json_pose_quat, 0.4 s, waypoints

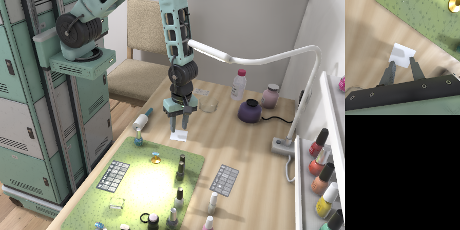R 625 -172 35, 0 0 -100, -71 -71 0, 36. Camera 837 -954 674, -24 77 -59, 94 33 5
{"arm": {"position": [0.625, -0.172, 0.035], "rotation": [0.001, 0.924, -0.383, -0.002], "gripper": 0.036}}

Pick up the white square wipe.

{"arm": {"position": [0.632, -0.170, 0.032], "rotation": [-0.001, 0.924, -0.382, 0.000]}}
